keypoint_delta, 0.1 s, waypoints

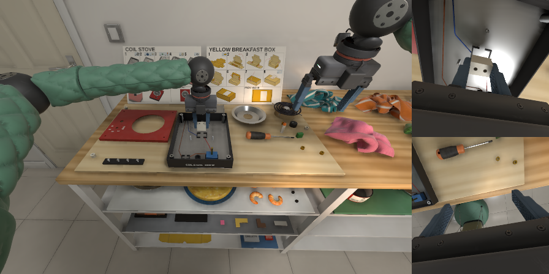R 303 225 385, 0 99 14, 100 0 -2, 110. L -18 393 523, 0 100 -1, 100 0 -2, 35. Base. Camera 476, 0 66 75, 100 0 0

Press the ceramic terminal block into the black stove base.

R500500501500501499500500499 L499527499467499503536500501 B500500500
